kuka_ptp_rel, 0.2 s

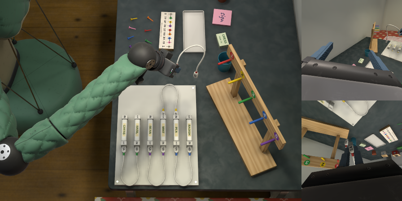R joints 86 60 -75 110 -96 67 -9, 819 -267 241, 45 35 -83, -81 54 -21, 15. L joints 37 41 -18 122 -129 47 -10, 812 211 327, 81 -58 -8, -57 -74 -35, 110. Torso joints 548. Camera 921 -1088 1702, -10 42 -90, 98 17 -3

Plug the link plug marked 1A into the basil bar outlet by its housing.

R: PTP_REL {A1 1.96, A2 -0.39, A3 -1.00, A4 0.62, A5 1.21, A6 6.80, A7 -4.11}
R: GRIP(0.4)
